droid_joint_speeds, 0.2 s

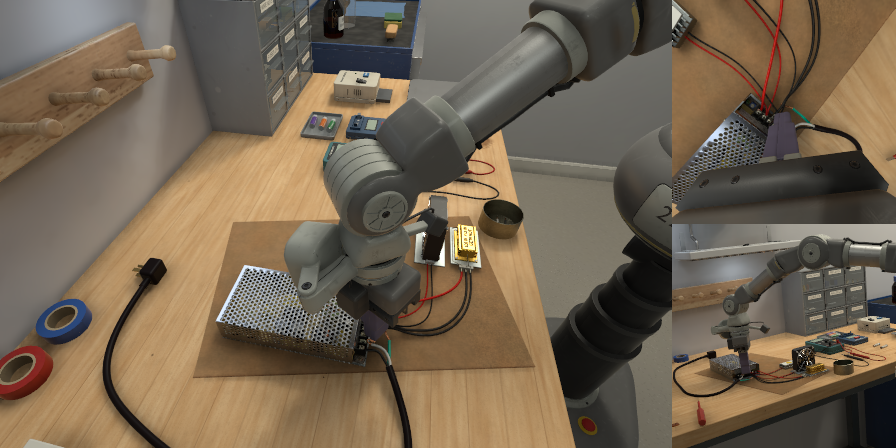R joints 15 74 0 49 3 61 -27, 656 -147 937, -6 8 -100, -19 98 9, 0. Torso joints 266. Camera 835 38 1360, -39 -61 -69, -84 55 -1

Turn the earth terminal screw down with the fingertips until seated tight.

[-0.10, -0.09, -0.25, 0.21, 0.46, -0.24, 1.64, 1.00, 0.000]
